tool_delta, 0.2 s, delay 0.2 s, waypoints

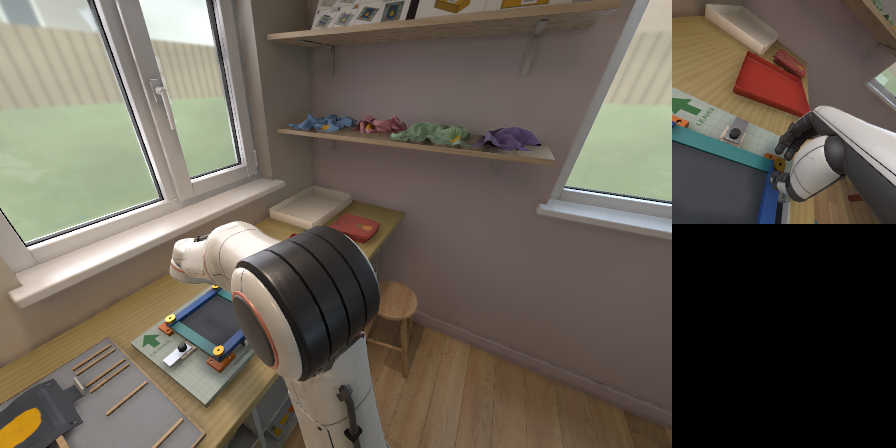R -219 583 549, 0 100 1, 66 -1 75, 30, tips 21 40 176, 34 92 178, 9 92 178, -14 57 94, -31 56 85. Base. Camera 1452, 0 49 87, 100 0 0

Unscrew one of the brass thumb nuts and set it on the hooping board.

R499499501500499500495t500504500i500495500m500496500r500500500l501500499 B500500500
